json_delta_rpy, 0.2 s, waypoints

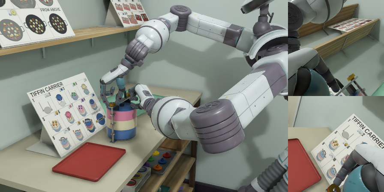R 736 154 197, -1 1 -100, 92 40 0, 9, tips 20 37 152, 23 80 154, 9 54 89. L 664 78 181, 66 -51 -56, -32 48 -82, 3, tips 21 -41 153, 24 -75 155, 9 -54 93. Base. Camera 280 1416 635, 23 -93 -29, -97 -24 1

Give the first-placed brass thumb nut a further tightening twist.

{"right": {"position": {"x": 0.4, "y": 1.3, "z": -1.0}, "rotation": {"roll": -0.3, "pitch": -0.4, "yaw": -24.0}, "grip": 0.00, "thumb": {"thumb_x": 2.0, "thumb_y": 10.0, "thumb_z": -2.0}, "index": {"index_x": 1.0, "index_y": -9.0, "index_z": -2.0}, "middle": {"middle_x": 0.0, "middle_y": 0.0, "middle_z": -4.0}}, "left": {"position": {"x": -0.1, "y": 0.3, "z": -6.8}, "rotation": {"roll": 0.0, "pitch": 0.5, "yaw": 0.1}, "grip": 0.18, "thumb": {"thumb_x": 1.4, "thumb_y": 16.9, "thumb_z": 3.0}, "index": {"index_x": -0.6, "index_y": -0.1, "index_z": 0.2}, "middle": {"middle_x": -0.7, "middle_y": 0.0, "middle_z": 0.2}}, "base": {"forward": 0.1, "left": 0.1, "turn_left": 0.0}}
